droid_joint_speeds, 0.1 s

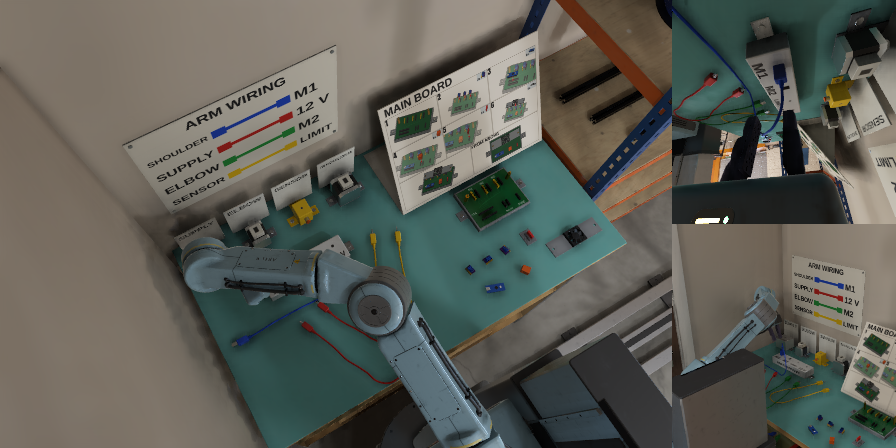R joints 91 63 60 64 154 -124 6, 235 -595 128, -45 -1 -89, -1 -100 1, 27. Torso joints 509. Base. Camera 267 -184 1306, -18 -33 -93, -87 50 -1

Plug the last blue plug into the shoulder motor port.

[0.84, 0.30, 1.18, 0.73, -0.47, 1.22, -0.14, 0.63, 0.020, 0.000, 0.000, 0.00]
